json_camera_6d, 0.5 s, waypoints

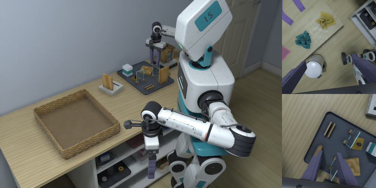R 94 -215 1972, -2 80 60, -84 -34 42, 38. L 33 269 1143, -2 80 60, -8 -60 79, 128. Base. Camera 1196, 2 -80 -60
{"right": {"position": [0.094, -0.215, 1.972], "rotation": [-0.542, 0.498, -0.677, -0.840, -0.343, 0.420], "gripper": 0.038}, "left": {"position": [0.033, 0.269, 1.143], "rotation": [-0.997, 0.036, -0.074, -0.080, -0.602, 0.794], "gripper": 0.128}, "base": [0.000, 0.000, 0.000]}

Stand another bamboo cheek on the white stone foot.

{"right": {"position": [0.162, -0.213, 1.998], "rotation": [-0.778, 0.370, -0.508, -0.628, -0.476, 0.615], "gripper": 0.038}, "left": {"position": [0.033, 0.269, 1.143], "rotation": [-0.997, 0.036, -0.074, -0.080, -0.603, 0.794], "gripper": 0.128}, "base": [0.000, 0.000, 0.000]}
